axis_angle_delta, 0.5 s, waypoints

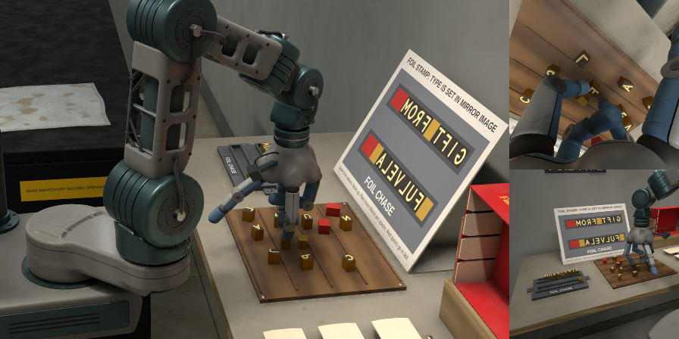R 432 9 46, 0 0 -100, 18 98 1, 26, tips 0 -22 157, 125 0 137, 0 22 157, 24 0 98. Base. Camera -18 -1222 758, 27 87 -42, 96 -28 5

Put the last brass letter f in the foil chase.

position: 0.0 -0.1 -0.9; rotation: -0.42 0.71 -0.56 0.6; gripper: 2.5; thumb: 0.0 0.0 0.0; index: 0.1 0.0 -0.1; middle: 0.0 0.1 0.0; ring: 0.0 0.0 0.0
